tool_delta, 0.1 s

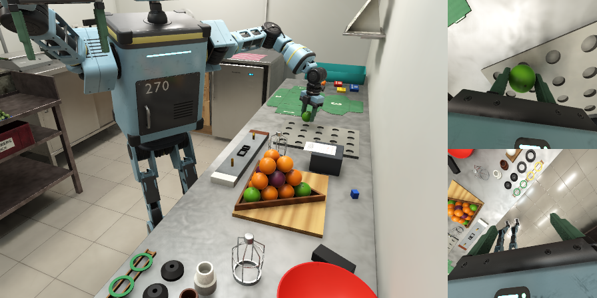R -273 91 544, 5 100 -7, -83 0 -56, 110. L 414 550 1363, -7 100 3, 52 6 -85, 50. Base. Camera 608, 0 47 88, 100 0 0

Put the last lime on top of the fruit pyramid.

R500500500 L486507460500500500490 B500500500
